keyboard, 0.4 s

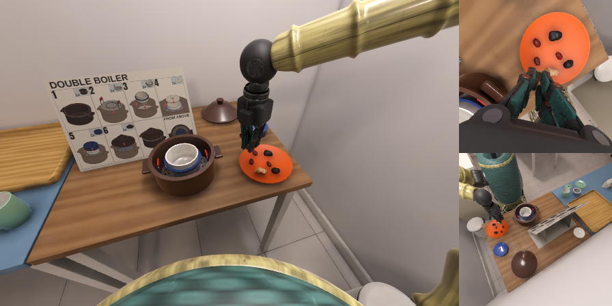R 67 346 405, 1 100 0, 77 0 -64, 12. Head -1 44. Camera 464, 0 69 72, 100 0 0

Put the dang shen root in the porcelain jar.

> a96 r9 s14 q5 x3
